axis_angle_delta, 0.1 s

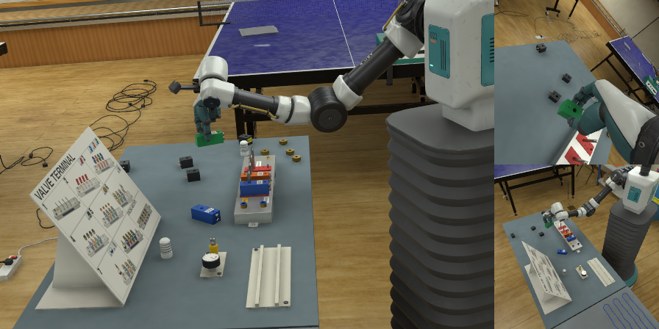R 520 -480 158, 1 0 -100, 0 -100 0, 24, tips 15 27 124, 23 66 126, 5 66 125, -10 43 56, -22 42 51. Base. Camera 906 1379 795, -24 -90 -36, -95 29 -9

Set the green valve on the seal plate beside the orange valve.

position: 0.1 0.1 0.0; rotation: -0.19 0.98 -0.04 0.1; gripper: 0.9; thumb: 0.4 3.3 -1.4; index: -0.1 -1.9 -0.6; middle: 0.0 -1.6 -0.7; ring: -0.1 0.0 0.0; little: 0.1 -0.1 0.1
base: 1.5 5.8 -5.2
